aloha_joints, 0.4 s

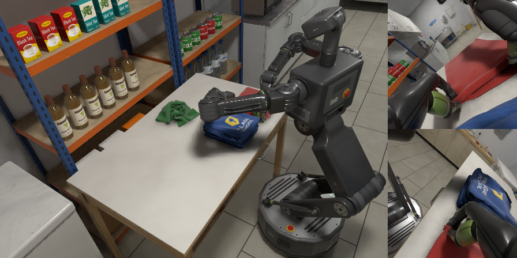R joints 89 6 -106 112 84 -47 -3, 253 112 838, 5 -13 -99, -33 93 -13, 1, tips 10 39 123, 22 52 126, 4 57 125, -13 52 123, -28 51 110. L joints 89 63 -113 107 126 -27 -58, 444 175 840, 9 -21 -97, -33 92 -23, 4, tips 17 -32 125, 21 -51 125, 9 -52 126, -13 -47 122, -27 -49 109. Torso joints 371. Base. Camera -631 1085 1872, 66 -40 -64, -58 -81 -10
[1.559, 1.097, -1.966, 1.860, 2.206, -0.472, -1.006, 0.04, 0.017, -0.032, 0.125, 0.021, -0.051, 0.125, 0.009, -0.052, 0.126, -0.013, -0.047, 0.122, -0.027, -0.049, 0.109, 1.556, 0.107, -1.843, 1.962, 1.473, -0.813, -0.049, 0.01, 0.010, 0.039, 0.123, 0.022, 0.052, 0.126, 0.004, 0.057, 0.125, -0.013, 0.052, 0.123, -0.028, 0.051, 0.110, 0.371, 0.000, 0.000, 0.000]

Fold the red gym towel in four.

[1.587, 1.086, -1.987, 1.866, 2.177, -0.475, -0.962, 0.00, 0.020, -0.070, 0.107, 0.019, -0.032, 0.117, 0.005, -0.040, 0.120, -0.013, -0.047, 0.122, -0.028, -0.049, 0.109, 1.559, 0.118, -1.841, 1.973, 1.476, -0.815, -0.051, 0.00, 0.019, 0.070, 0.108, 0.019, 0.030, 0.116, 0.005, 0.047, 0.121, -0.012, 0.048, 0.122, -0.028, 0.050, 0.110, 0.371, 0.000, 0.000, 0.000]
